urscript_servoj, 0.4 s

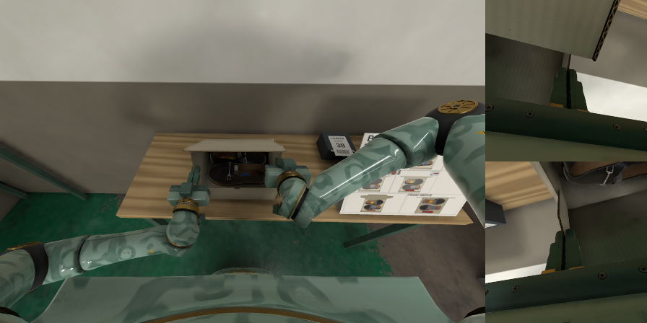R joints 91 27 -124 134 48 -122 165, 443 -117 962, 87 -1 -50, 2 100 2, 2. L joints 28 42 -80 121 -32 -92 125, 437 157 923, 100 0 -6, 0 100 -2, 2. Torso joints 349. Base. Head 0 53. Camera 136 0 1377, 60 0 -80, 0 -100 0
servoj([1.5921, 0.4795, -2.1718, 2.3380, 0.8445, -2.1302, 2.8721]) # right
rq_move(250) # right
servoj([0.4823, 0.7366, -1.3924, 2.1050, -0.5642, -1.6131, 2.1891]) # left
rq_move(249) # left
set_torso([0.349])
set_base([0.000, 0.000, 0.0000])
set_head([0.0000, 0.9314])

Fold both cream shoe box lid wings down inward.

servoj([1.5569, 0.5010, -2.1291, 2.3717, 0.8707, -2.1756, 2.8590]) # right
rq_move(223) # right
servoj([0.4812, 0.7413, -1.3875, 2.1162, -0.5458, -1.6104, 2.1862]) # left
rq_move(255) # left
set_torso([0.348])
set_base([0.000, 0.000, -0.0004])
